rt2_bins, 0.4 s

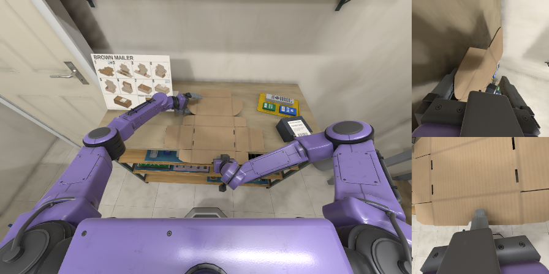R 401 -67 856, 64 15 -76, 8 -99 -13, 0. L 722 55 915, 39 -81 -44, 16 -41 90, 94. Base. Head 0 57. Camera 120 0 1499, 54 0 -84, 0 -100 0

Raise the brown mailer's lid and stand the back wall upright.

0 128 128 137 128 128 128 254 128 128 128 127 128 127 1 128 128 128 128 128
